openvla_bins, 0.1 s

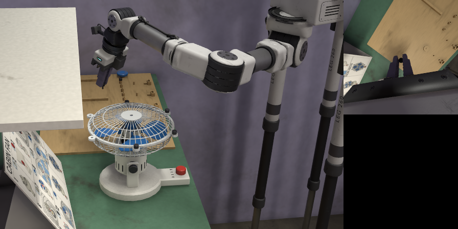R -212 -101 1742, -32 74 59, 52 -39 76, 12. Base. Camera 930, 4 -89 -46

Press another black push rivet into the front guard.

127 132 107 128 123 126 0 128 128 128
